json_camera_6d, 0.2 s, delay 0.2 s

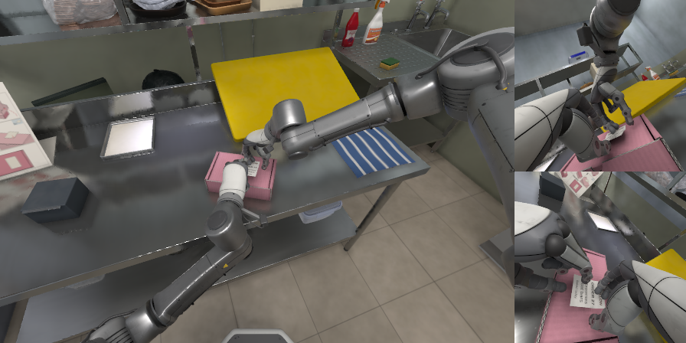R 0 -28 750, 7 69 72, -78 -41 47, 36, tips 14 25 134, 26 78 136, 6 77 135, -11 43 72. L -37 3 701, 12 -9 99, 3 100 9, 15, tips 15 -28 134, 16 -73 135, 7 -47 80, -11 -44 71. Base. Head 0 49. Camera 1479, 0 -66 -75
{"right": {"position": [0.000, -0.028, 0.750], "rotation": [-0.621, 0.594, -0.512, -0.781, -0.412, 0.469], "gripper": 0.036, "thumb": [0.014, 0.025, 0.134], "index": [0.026, 0.078, 0.136], "middle": [0.006, 0.077, 0.135], "ring": [-0.011, 0.043, 0.072]}, "left": {"position": [-0.037, 0.003, 0.701], "rotation": [0.993, -0.020, -0.118, 0.031, 0.996, 0.087], "gripper": 0.015, "thumb": [0.015, -0.028, 0.134], "index": [0.016, -0.073, 0.135], "middle": [0.007, -0.047, 0.080], "ring": [-0.011, -0.044, 0.071]}, "base": [0.000, 0.000, 0.000], "head": [0.001, 0.850]}

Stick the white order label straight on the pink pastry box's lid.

{"right": {"position": [0.001, -0.024, 0.754], "rotation": [-0.621, 0.590, -0.515, -0.779, -0.396, 0.486], "gripper": 0.047, "thumb": [0.014, 0.025, 0.134], "index": [0.027, 0.087, 0.137], "middle": [0.008, 0.087, 0.138], "ring": [-0.011, 0.043, 0.071]}, "left": {"position": [-0.040, 0.014, 0.693], "rotation": [0.993, 0.018, -0.117, -0.010, 0.997, 0.072], "gripper": 0.013, "thumb": [0.015, -0.031, 0.134], "index": [0.016, -0.071, 0.135], "middle": [0.007, -0.047, 0.080], "ring": [-0.011, -0.044, 0.071]}, "base": [0.000, 0.000, 0.000], "head": [0.004, 0.850]}
